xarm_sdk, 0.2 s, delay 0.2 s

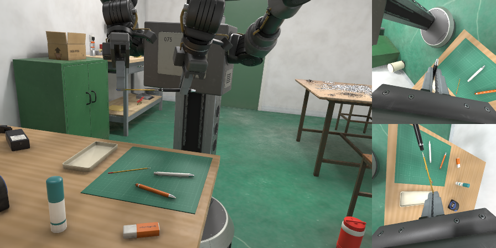R 576 15 202, 41 29 -87, 72 48 50, 2. L 492 158 201, -37 -33 -87, 72 49 -49, 8. Camera 1163 423 321, -89 -34 -29, -37 93 6
right.set_servo_cartesian([575.8, 15.5, 202.0, 150.2, -0.6, 124.1])
right.set_gripper_position(13)
left.set_servo_cartesian([491.9, 157.8, 201.1, -150.3, 3.5, 125.9])
left.set_gripper_position(60)

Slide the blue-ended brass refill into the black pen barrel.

right.set_servo_cartesian([566.2, 29.9, 202.5, 150.1, -0.6, 124.1])
right.set_gripper_position(0)
left.set_gripper_position(0)
